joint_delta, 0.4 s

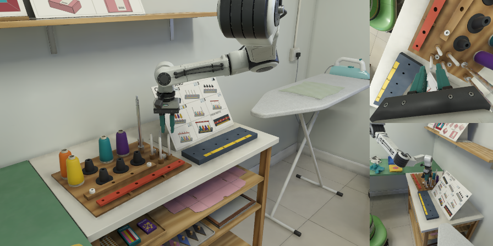R joints 91 69 -110 112 63 -81 95, 692 -283 945, 0 0 -100, 93 37 0, 26. Torso joints 584. Base. Camera 176 641 1396, 40 -84 -38, -91 -42 -2

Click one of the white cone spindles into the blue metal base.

R491466463440463545479500 B500500500
